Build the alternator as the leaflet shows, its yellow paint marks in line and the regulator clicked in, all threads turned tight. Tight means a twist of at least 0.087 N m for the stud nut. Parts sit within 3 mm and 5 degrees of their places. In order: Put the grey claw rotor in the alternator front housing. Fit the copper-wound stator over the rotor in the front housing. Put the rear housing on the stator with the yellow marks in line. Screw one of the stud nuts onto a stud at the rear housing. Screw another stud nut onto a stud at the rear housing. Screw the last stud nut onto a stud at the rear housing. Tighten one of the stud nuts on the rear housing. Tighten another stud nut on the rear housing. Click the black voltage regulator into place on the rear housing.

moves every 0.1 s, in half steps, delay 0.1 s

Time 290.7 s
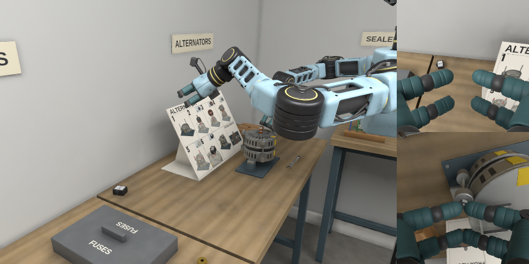C520 R577610549489598514422500437001t519492608i519509609m481505607r481495607e647549584 L487562484429561534543500590018t519517609i519483609m481482609r481517608e551545395

R523502505500652500500
R524502500500652500500t500509493i500486489m500489491r500511491e482516487
R524502495501652501500
R521502489501652501500t500510492i500485488m500488490r500512490
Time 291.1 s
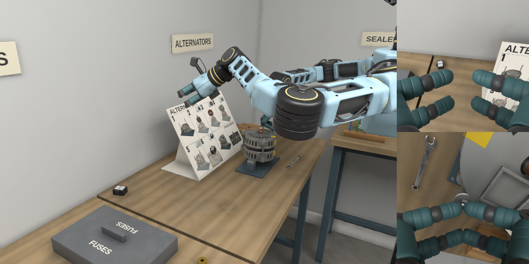C520 R581610550504599517402500521001t519492608i519509609m481505607r481495607e644552582 L487562484429561534543500590018t519517609i519483609m481482609r481517608e551545395

R518502487500652500500
R513502482500652500500t500511491i500484487m500487489r500513489
R510502480500652500500e504522496
R505502480500652500500e507518498
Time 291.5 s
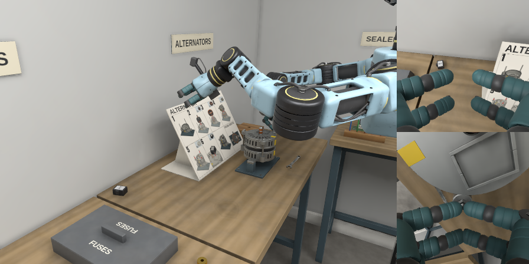C520 R585610547516599506465500594000t519492608i519508609m481505607r481495607e644557580 L487562484429561534543500590018t519517609i519483609m481482609r481517608e551545395

R501502479500652500500e511518500
R499502486499600499500t500506496i500492494m500493495r500507495
R503502500499506499500t500499500i500501500m500499500r500499500
R505502513500422500500t500498500i500502500m500502500r500498500
